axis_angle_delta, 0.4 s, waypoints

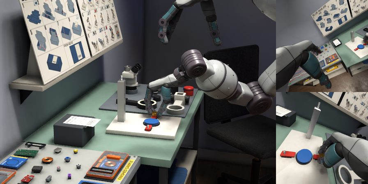R 741 6 46, 13 8 -99, 93 -34 9, 15, tips 24 39 153, 34 74 155, 8 74 154. L 567 444 426, 0 0 -100, -100 0 0, 119, tips 22 14 152, 30 -130 154, 6 -130 154. Base. Camera 436 1715 662, 21 -93 -30, -98 -22 1

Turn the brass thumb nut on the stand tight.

right position: 0.1 0.0 1.5; rotation: 0.11 -0.13 -0.99 0.6; gripper: 1.8; thumb: -0.3 -0.2 -0.1; index: 0.0 0.2 -0.1; middle: 0.0 0.1 -0.1
left position: 0.0 0.0 0.0
